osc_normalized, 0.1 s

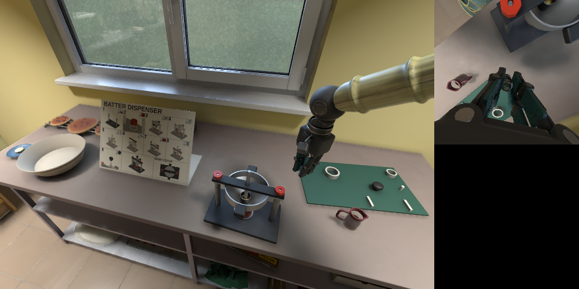R 663 -76 189, 1 0 -100, 69 72 1, 16. Base. Camera 131 28 662, 73 26 -63, 34 -94 0

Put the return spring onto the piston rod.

[-0.059, 0.088, 0.107, 0.000, 0.000, 0.000, 0.76, 0.000, 0.000, 0.000]
